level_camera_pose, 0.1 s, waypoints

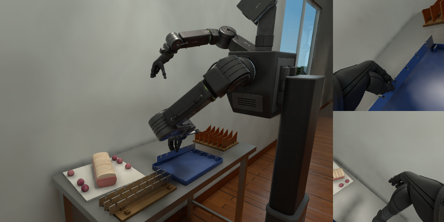R -42 88 1194, 0 100 0, -73 0 69, 81, tips 13 -10 103, 18 89 104, 3 90 105, -11 90 102, -24 88 86. L 63 494 1169, -2 100 6, 54 5 -84, 0, tips 12 -33 106, 18 -46 106, 3 -45 104, -10 -40 102, -24 -40 92. Base. Camera 572, 0 23 97, 100 -2 0
R490522548500600500427500569081t500500500i500500500m500500500r500500500l500500500 L516624542498600506554505416000t500500500i500500500m500500500r500500500l500500500 B500500500

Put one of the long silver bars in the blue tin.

R489522548500600500427500569081 L516628542499600506554505416000t500487495i499508497m500500499r501503498
